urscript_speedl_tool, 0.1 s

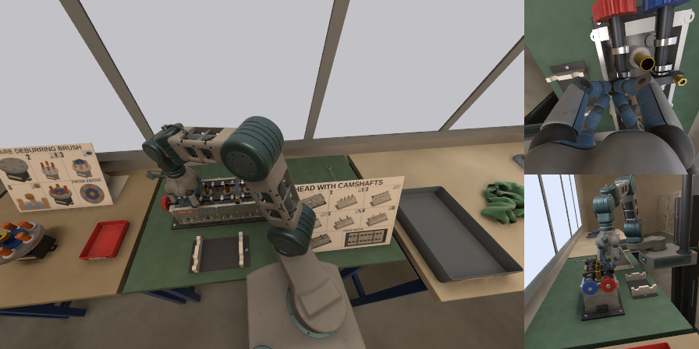R -268 565 368, 0 100 0, 75 0 66, 10, tips 0 -14 158, 18 0 157, 0 15 158, -17 0 156. Base. Head -6 49. Camera 743, 0 75 66, 100 0 0

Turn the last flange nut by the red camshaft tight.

speedl(in_tool([0.000, 0.000, 0.000, 0.00, 0.00, 0.00]), a=5)
rq_move(255)
set_thumb([0.000, 0.008, -0.010])
set_index([0.000, 0.000, 0.000])
set_middle([0.000, -0.009, -0.014])
set_ring([0.000, 0.000, 0.000])
set_base([0.000, 0.000, 0.00])
set_head([0.00, 0.00])
